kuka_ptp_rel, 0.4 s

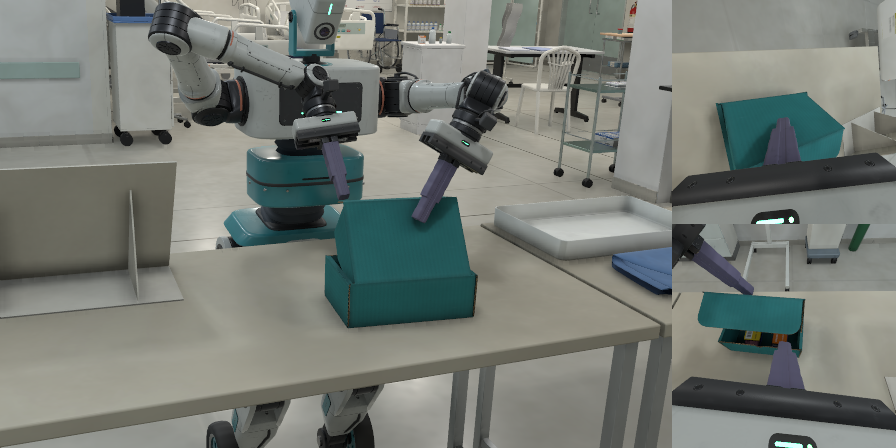R joints 130 26 -113 128 -106 71 113, 468 -74 200, 66 3 -75, -10 -99 -12, 0. L joints 99 15 -88 50 -64 77 31, 625 19 191, 8 -51 -86, -8 -86 50, 0. Torso joints 296. Base. Camera 1892 -666 607, -89 36 -29, 37 93 3

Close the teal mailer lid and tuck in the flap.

R: PTP_REL {A1 -4.62, A2 -5.84, A3 5.24, A4 -20.42, A5 15.69, A6 -3.18, A7 -16.34}
L: PTP_REL {A1 -0.09, A2 0.21, A3 -0.10, A4 0.65, A5 -0.15, A6 -0.34, A7 0.32}
SET_torso({t1 2.4})
